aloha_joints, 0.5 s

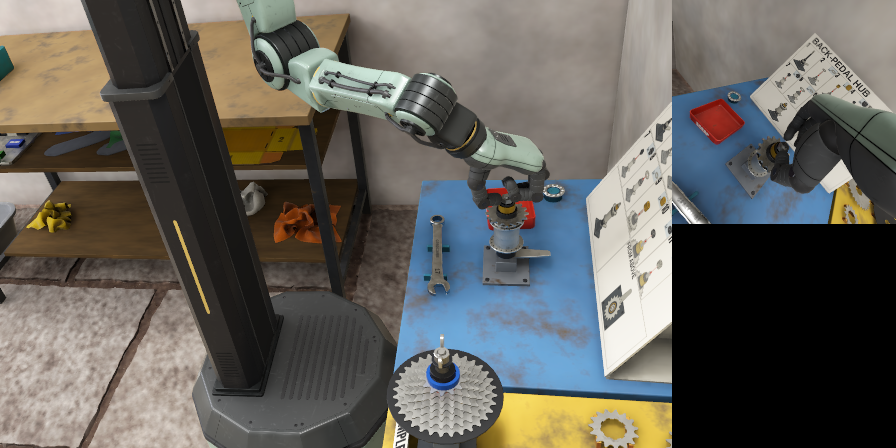R joints 43 13 87 34 -80 -60, 546 -262 964, 3 2 -100, 95 30 4, 11, tips 22 35 129, 23 78 131, 8 52 89, -13 48 79. Torso joints 839. Base. Camera 490 -1179 1679, -20 76 -62, 98 14 -14
[0.747, 0.234, 1.511, 0.595, -1.402, -1.049, 0.09, 0.022, 0.035, 0.129, 0.023, 0.078, 0.131, 0.008, 0.052, 0.089, -0.013, 0.048, 0.079, 0.839, 0.000, 0.000, 0.000]

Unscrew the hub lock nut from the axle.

[0.622, 0.075, 1.717, 0.195, -1.129, -0.296, 0.10, 0.022, 0.034, 0.128, 0.023, 0.078, 0.131, 0.008, 0.052, 0.089, -0.013, 0.049, 0.079, 0.839, 0.000, 0.000, 0.000]
